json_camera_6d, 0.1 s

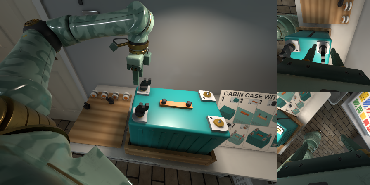R 515 127 48, 0 71 71, 79 44 -43, 110. L -2 -61 473, 0 70 71, 30 -68 67, 47. Base. Head 38 45. Camera 624, 0 -71 -71
{"right": {"position": [0.515, 0.127, 0.048], "rotation": [0.615, -0.558, 0.557, 0.788, 0.436, -0.434], "gripper": 0.110}, "left": {"position": [-0.002, -0.061, 0.473], "rotation": [-0.953, -0.214, 0.213, 0.302, -0.677, 0.672], "gripper": 0.047}, "base": [0.000, 0.000, 0.000], "head": [0.662, 0.786]}

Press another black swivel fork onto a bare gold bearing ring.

{"right": {"position": [0.514, 0.126, 0.048], "rotation": [0.615, -0.559, 0.557, 0.789, 0.434, -0.435], "gripper": 0.110}, "left": {"position": [-0.048, -0.045, 0.503], "rotation": [-0.931, -0.258, 0.257, 0.364, -0.660, 0.657], "gripper": 0.047}, "base": [0.000, 0.000, 0.000], "head": [0.662, 0.786]}
